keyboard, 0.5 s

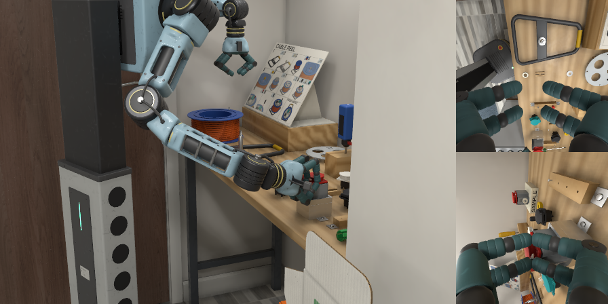R 219 468 1363, 77 29 57, -23 96 -18, 0, tips 19 -7 109, 19 7 109, -19 7 109, -19 -7 109. L 23 285 1895, 0 100 1, 95 0 30, 22, tips 19 19 109, 19 -19 109, -19 -19 109, -19 19 109. Base. Camera 575, 0 28 96, 100 1 0

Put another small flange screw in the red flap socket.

R> a1 r9 s4 k5 e3 j8
